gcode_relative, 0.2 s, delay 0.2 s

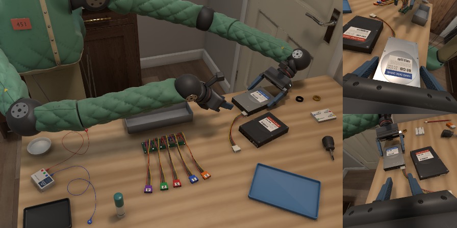R 627 591 96, -13 78 -62, 99 17 0, 41. L 568 784 24, 14 -81 -57, -99 -17 0, 110. Camera 1407 99 863, -69 25 -67, 34 94 0

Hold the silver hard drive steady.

T2 G91 G1 X-0.4 Y0.8 Z0.0 A0.0 B0.0 C0.0 S70.0
